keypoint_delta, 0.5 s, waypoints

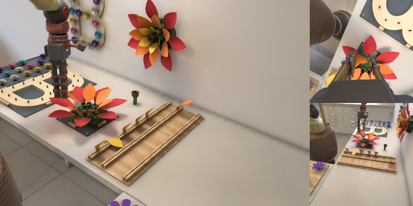R -303 531 952, 1 99 -12, 5 12 99, 35. Base. Camera 647, 3 51 86, 100 -6 0

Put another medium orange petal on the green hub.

R500504500500500505498499496 B500500500
